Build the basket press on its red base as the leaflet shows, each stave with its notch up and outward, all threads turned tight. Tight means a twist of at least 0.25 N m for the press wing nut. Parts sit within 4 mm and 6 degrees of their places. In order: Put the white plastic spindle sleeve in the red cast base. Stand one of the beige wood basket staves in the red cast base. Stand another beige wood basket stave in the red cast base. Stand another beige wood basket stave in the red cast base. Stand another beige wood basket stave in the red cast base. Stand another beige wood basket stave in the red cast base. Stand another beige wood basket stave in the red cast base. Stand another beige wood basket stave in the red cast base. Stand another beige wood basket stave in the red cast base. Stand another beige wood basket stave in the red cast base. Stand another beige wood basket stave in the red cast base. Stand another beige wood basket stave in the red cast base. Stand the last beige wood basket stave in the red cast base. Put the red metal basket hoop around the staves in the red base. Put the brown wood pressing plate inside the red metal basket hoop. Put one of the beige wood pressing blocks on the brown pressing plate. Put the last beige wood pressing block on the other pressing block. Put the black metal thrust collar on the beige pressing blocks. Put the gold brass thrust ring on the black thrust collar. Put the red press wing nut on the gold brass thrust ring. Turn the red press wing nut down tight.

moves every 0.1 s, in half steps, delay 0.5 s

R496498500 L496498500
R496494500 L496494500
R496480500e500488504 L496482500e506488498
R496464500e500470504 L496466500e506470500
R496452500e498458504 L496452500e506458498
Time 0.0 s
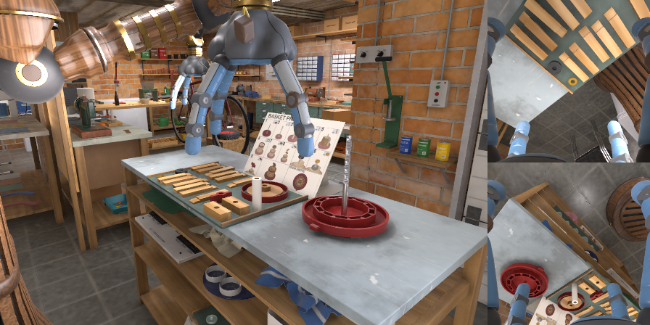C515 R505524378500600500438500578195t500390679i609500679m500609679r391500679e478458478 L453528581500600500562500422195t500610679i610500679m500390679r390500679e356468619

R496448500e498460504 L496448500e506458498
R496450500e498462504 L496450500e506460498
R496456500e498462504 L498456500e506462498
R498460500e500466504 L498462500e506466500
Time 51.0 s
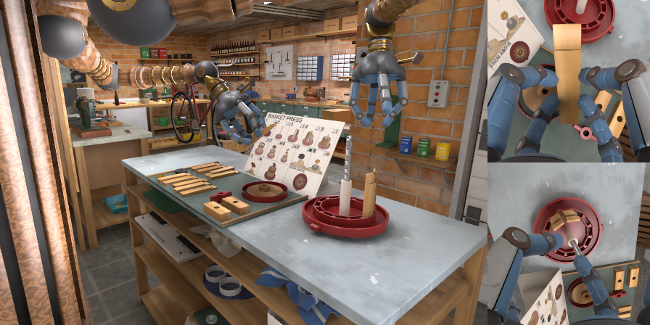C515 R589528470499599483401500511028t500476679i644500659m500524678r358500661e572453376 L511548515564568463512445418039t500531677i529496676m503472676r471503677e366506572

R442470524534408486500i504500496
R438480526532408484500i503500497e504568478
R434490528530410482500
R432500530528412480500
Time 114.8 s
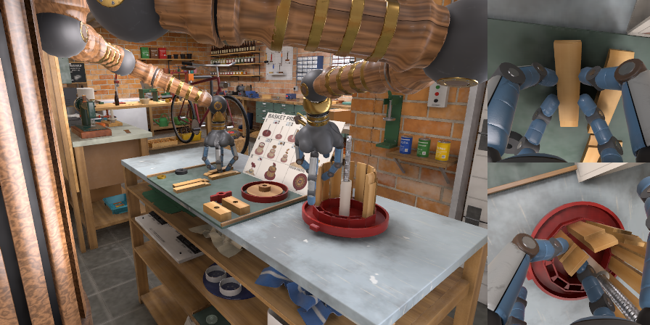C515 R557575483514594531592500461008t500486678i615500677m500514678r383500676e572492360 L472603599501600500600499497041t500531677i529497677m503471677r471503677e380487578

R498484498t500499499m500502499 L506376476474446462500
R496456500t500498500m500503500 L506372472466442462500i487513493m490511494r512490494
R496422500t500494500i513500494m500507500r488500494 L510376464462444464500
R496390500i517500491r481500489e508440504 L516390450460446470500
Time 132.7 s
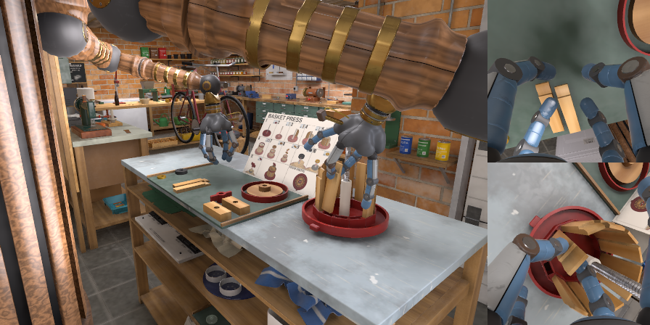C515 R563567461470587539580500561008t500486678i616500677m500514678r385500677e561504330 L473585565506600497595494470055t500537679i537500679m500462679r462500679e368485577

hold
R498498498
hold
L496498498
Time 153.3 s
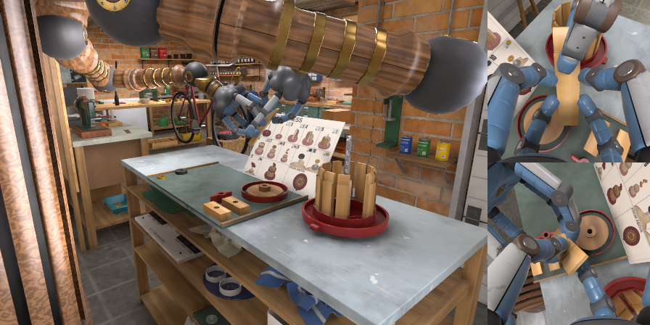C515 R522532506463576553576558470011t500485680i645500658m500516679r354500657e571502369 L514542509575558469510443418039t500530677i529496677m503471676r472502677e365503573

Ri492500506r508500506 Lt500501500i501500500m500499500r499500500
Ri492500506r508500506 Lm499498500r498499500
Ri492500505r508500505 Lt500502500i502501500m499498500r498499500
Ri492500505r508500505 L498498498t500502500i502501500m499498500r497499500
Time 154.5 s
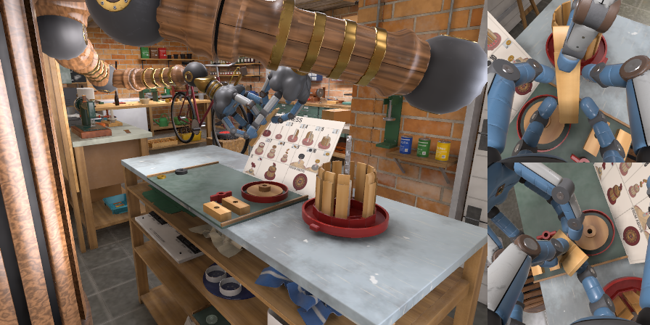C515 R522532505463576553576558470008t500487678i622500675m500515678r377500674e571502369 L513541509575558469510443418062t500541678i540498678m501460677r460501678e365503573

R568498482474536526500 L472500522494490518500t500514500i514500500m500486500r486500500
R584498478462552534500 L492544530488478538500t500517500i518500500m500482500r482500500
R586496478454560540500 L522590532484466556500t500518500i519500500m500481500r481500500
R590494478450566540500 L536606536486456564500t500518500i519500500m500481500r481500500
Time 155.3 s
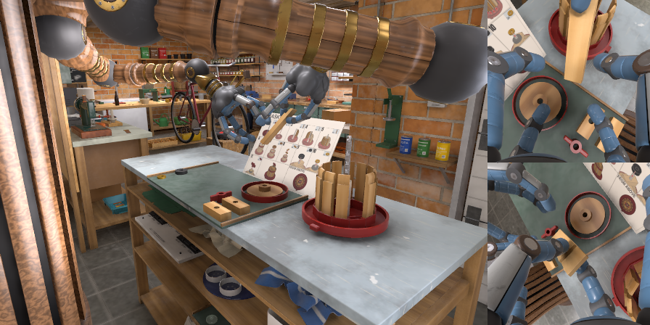C515 R542532500460581544534557425008t500487678i620500676m500515678r384500677e572496367 L512555517559577475544444430108t500565679i563500679m500437679r437500679e372497575

R584490470448570526500 L512588522510446550500t500516500i519500500m500481500r481500500
R586494472446570524500 L510574512512458540500t500512500
R586494472448572520500 L506554504512472528500t500508499
R580494472448572518500 L500526500508484514500
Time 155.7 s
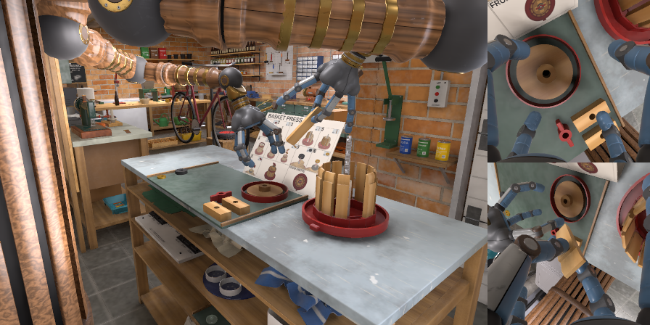C515 R559531495458584534483529406008t500487678i620500676m500515678r384500677e574484368 L517574525529595487583468455148t500585679i583500679m500417679r417500679e401494576

R574492468448574516500 Lt500501500
R556492462448574512500 Lt500499500
R542494454448574510500
R524498444450576508500
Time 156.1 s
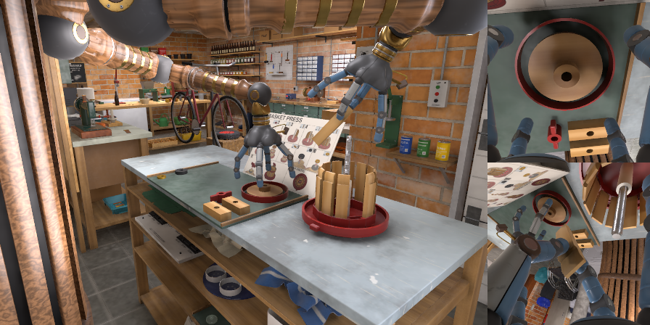C515 R579530488457587523433486427008t500487678i620500676m500515678r384500677e574472373 L519591529501600498599498484183t500602679i601500679m500399679r399500679e423496569

R506500436452576508500 L498500500
R488500426452578508500
R474500420454578506500
R466500418454578506500
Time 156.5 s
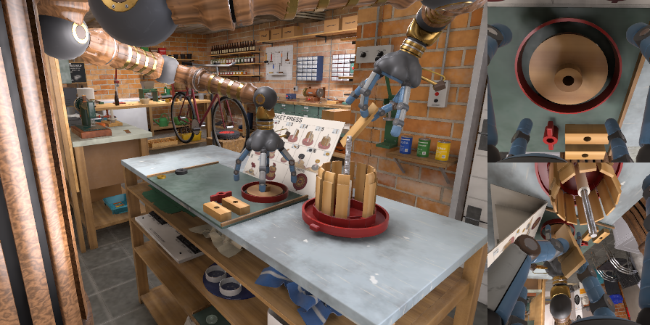C515 R593529479456589513410458486008t500487678i620500676m500515678r384500677e574463377 L518592529500600500599500486184t500602679i602500679m500398679r398500679e425495569

R464502422456578506500
R468512436460570504500
R472522448464560502500
R476538464470548502500
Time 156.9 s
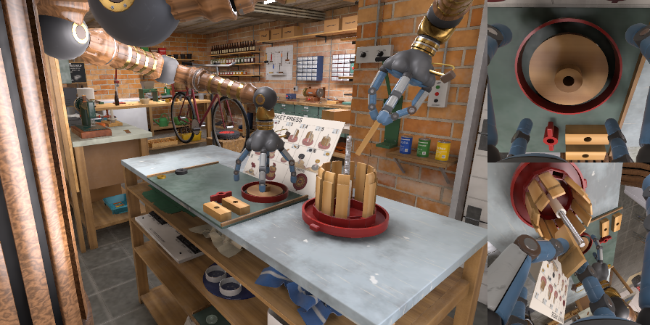C515 R592530464457590506425461554008t500487678i620500676m500515678r384500677e572453367 L518592529500600500599500486184t500602679i602500679m500398679r398500679e425496569

R478552482478536502500e504512506
R484568502486522500500e514538520
R488580518494512500500e518550532
R488590528e520558542
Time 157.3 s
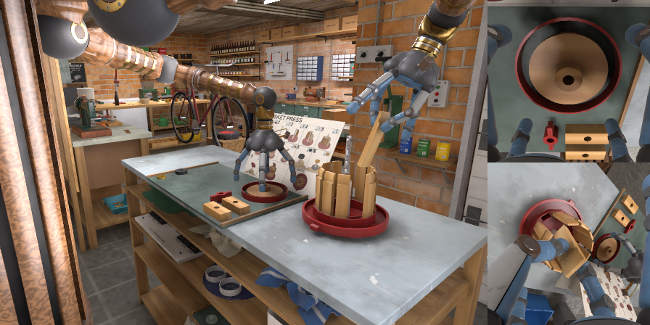C515 R585533448457590502468482593008t500487678i620500676m500515678r384500677e568442357 L518592529500600500599500486184t500602679i602500679m500398679r398500679e425496569

R490590534e518564544
R492572532500500498500
R492550522
R494524512
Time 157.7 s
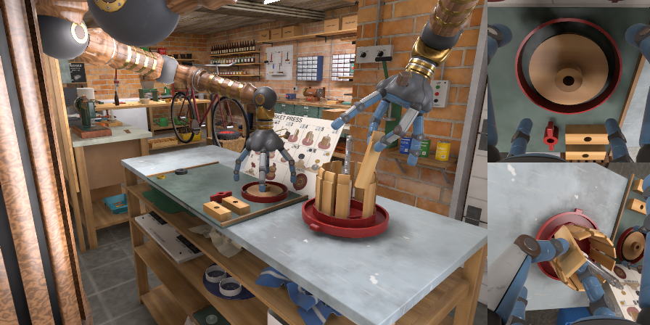C515 R582548448456590500487494599008t500487678i620500676m500515678r384500677e570447359 L518592529500600500599500486184t500602679i602500679m500398679r398500679e425496569

hold
hold
hold
hold
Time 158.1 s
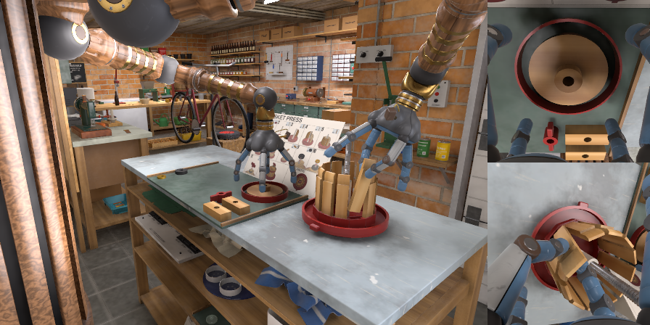C515 R581565454456590500488494599008t500487678i620500676m500515678r384500677e573458367 L518592529500600500599500486184t500602679i602500679m500398679r398500679e425496569

hold
R496498502 L498500502
hold
hold
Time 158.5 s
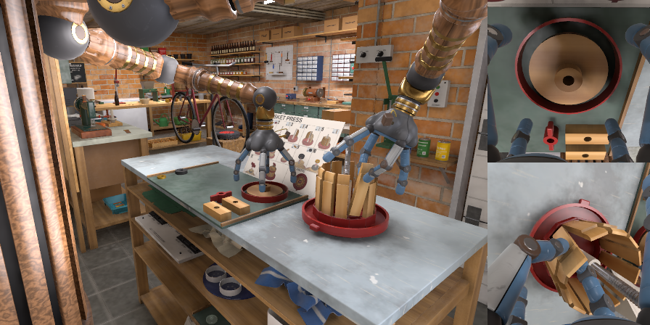C515 R581566455457590500488494599008t500487678i620500676m500515678r384500677e573458367 L518592529500600500599500486184t500602679i602500679m500398679r398500679e425496569

R496496500
hold
hold
R494498500502500492500 L496514500
R490498498504500486500t500511494m500484491r501500500 L496530500
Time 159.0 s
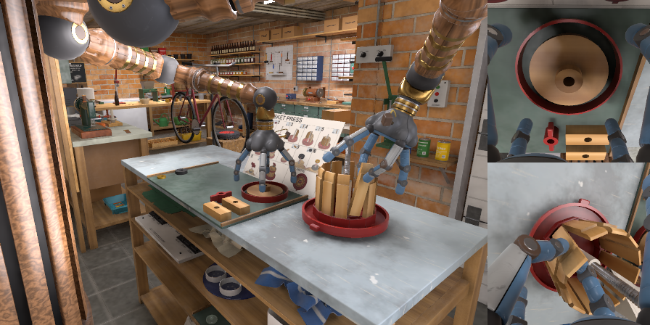C515 R581566455457590500488494599008t500487678i620500676m500515678r384500677e573458367 L518592529500600500599500486184t500602679i602500679m500398679r398500679e425496569

R490502498502500488500m500485491 L496538500
R494508500t500510494 L496540498
R498510502m500486492 L496532498
R500508500 L498518500t500497500i498500500m500502500r502500500
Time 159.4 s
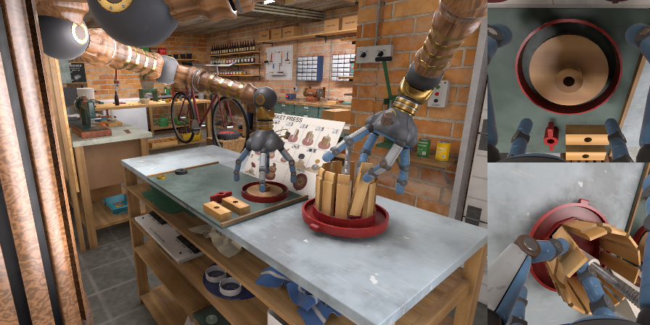C515 R581566455459591501488494599008t500487678i620500676m500515678r384500677e573457367 L518593529500600500599500486184t500602679i602500679m500398679r398500679e425496569

R502506500 L498506500t500495500i496500500m500504500r504500500
Rt500510495
R494508504498500496500 Lt500497500i497500500m500504500r504500500
R488512506496500490500m498487493 Lt500498500i497500500m500504500r504500500
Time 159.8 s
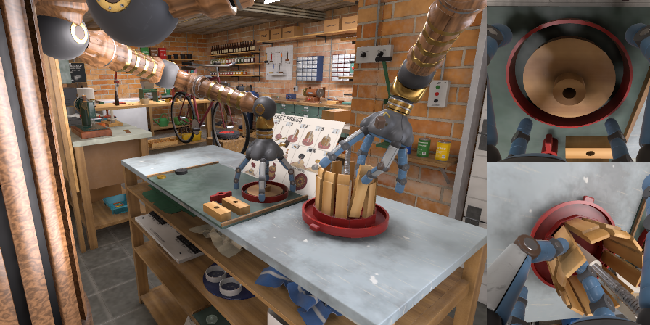C515 R580568455464593501487494599008t500487678i620500676m500515678r385500677e572455366 L518602529499600500599500486184t500602679i602500679m500398679r398500679e426501567

R484512508494500488500 Lt500498500i497500499
R480510506494500488500 Lt500498500i497500500m500504500r504500500
R484514502496500490500 Lt500502500i496500500m500504500r499500500
R488516502498500494500 L498498500i501500500
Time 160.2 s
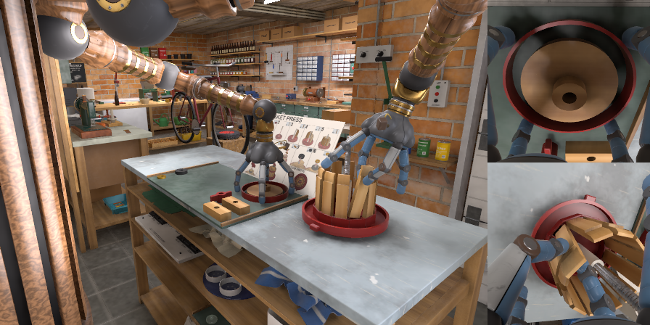C515 R581568455464593501487494599008t500486679i620500676m501514678r385500677e573455367 L518603529500600500599500486175t500597679i598500679m500403679r403500679e426501567

R494518500 Lt500496501i494500501m500504501r505500501
R496516500 Lt500491502i488500502m500510502r513500502
R498510498 Lt500487502i482500502m500516502r519500502
Lm500517502
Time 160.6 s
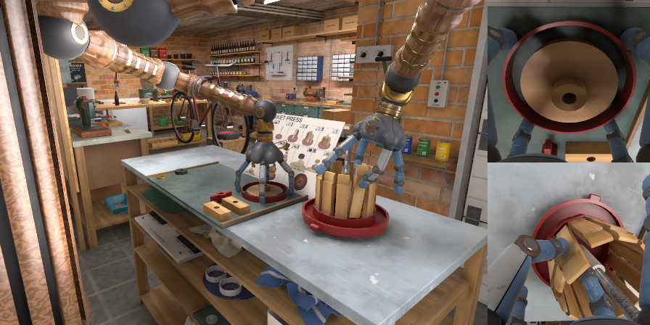C515 R578572456473596497487499599008t500487679i620500676m500515678r385500677e572451370 L518603529500600500599500486171t500597679i595500679m500407679r405500679e426501567

hold
Lt500490501
hold
R498490500
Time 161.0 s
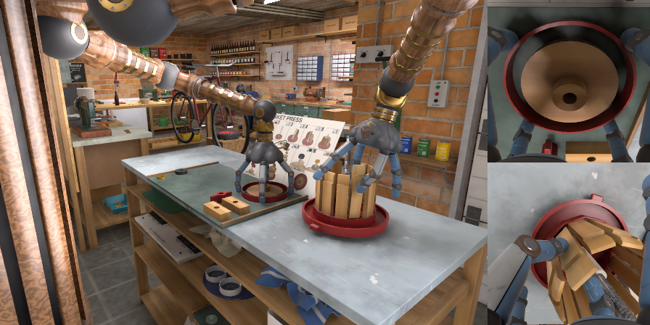C515 R578574456473596497487500599008t500487679i620500676m499515678r385500677e572453371 L518603529500600500599500486168t500595680i593500679m500407680r406500680e426501567

R496482500
R496484500m501487493
hold
hold
hold
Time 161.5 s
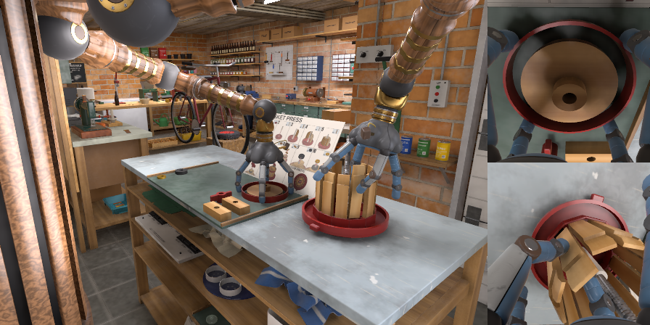C515 R578574456473596497487500599007t500487679i620500676m499514678r385500677e572452371 L518603529500600500599500486167t500594679i593500679m500408680r406500680e426501567

R512502496504498510500
R522506492506498518500
R518512492504498514500
R504514498
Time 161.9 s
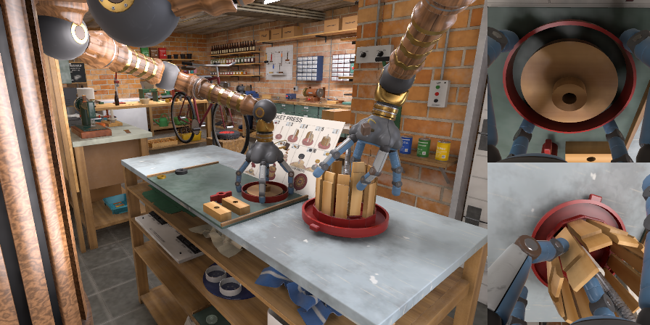C515 R577572456473596497487500599008t500487679i620500676m499515678r385500677e572451371 L518603529500600500599500486167t500595679i593500679m500408680r406500680e426501567

R496510502
R496506502
R500502502
R502502500500500498500
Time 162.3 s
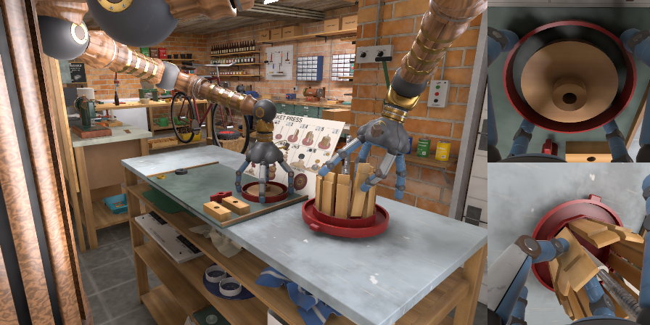C515 R581574455464593499486495599008t500487679i620500676m499515678r385500677e573458369 L518603529500600500599500486167t500595679i593500679m500408680r406500680e426501567

R498504502498500494500 Li484499501
R492506504496500490500
R484510504494500488500
R480514504494500488500
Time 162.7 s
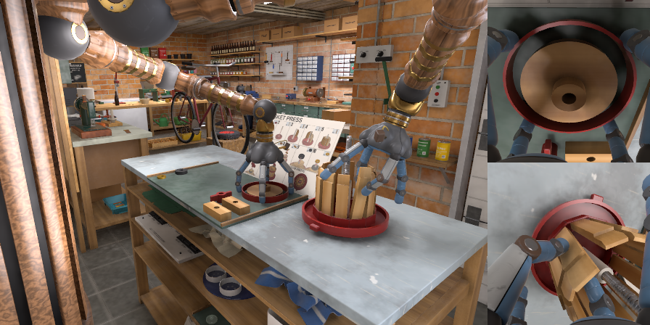C515 R581576456464593499486495599008t500487679i620500676m499515678r385500677e573459370 L518603529500600500599500486167t500595679i593500679m500408680r406500680e426501567

R484518502496500490500
R488518500
R494518498
R496518498
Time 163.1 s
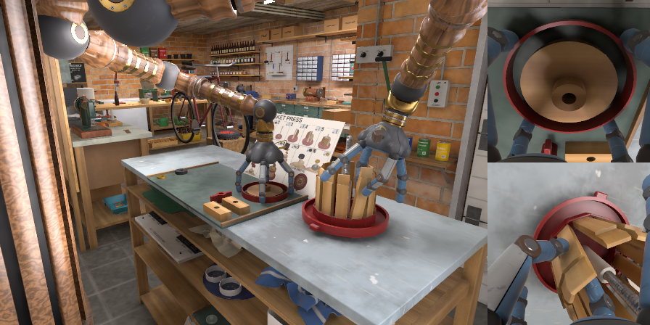C515 R580577456471596496486499599008t500487679i620500676m500515678r385500677e573457372 L518603529500600500599500486167t500595679i593500679m500408680r406500680e426501567

R496512500
hold
hold
R494502500t500505497m500493496
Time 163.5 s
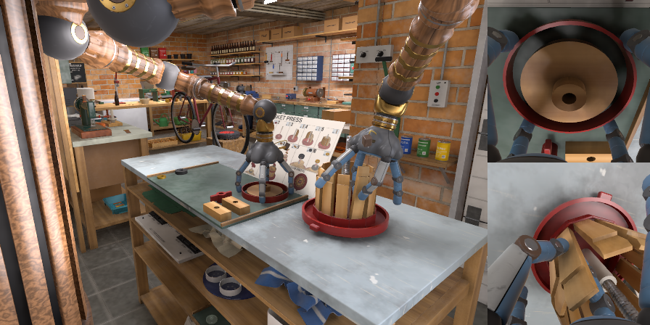C515 R579580457474596495486501599008t500487679i620500676m500515678r385500677e573456374 L518603529500600500599500486167t500595679i593500679m500408680r406500680e426501567

R496498500t500501500m500499500
R498492500498500502500t500499500m500501500
R500484500498500508500t500498500m500502500
R502472502500500512500t500498499m500502499
R504464502500500516500t500498499m500502499
R504462500498500518500t500494500i511500494m500505500r487500494
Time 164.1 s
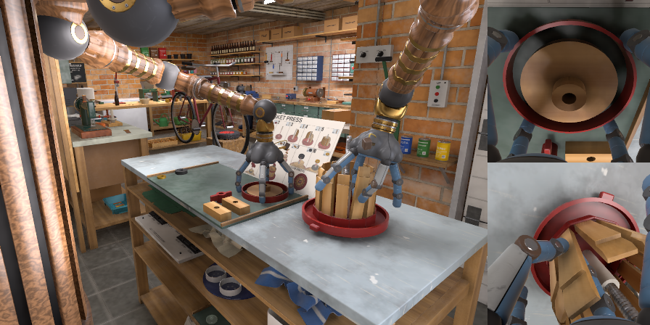C515 R579581457474596495486501599009t500486679i620500676m500515678r385500677e573456375 L518603529500600500599500486167t500595679i593500679m500408680r406500680e426501567

R504464502498500518500i518500488m500504501r483500491
R504472502498502514500i517500488r483500490
R502480502498500510500i509500493r485500490 Li484498502m500515501r517499502
R498488500i507500494r486500489
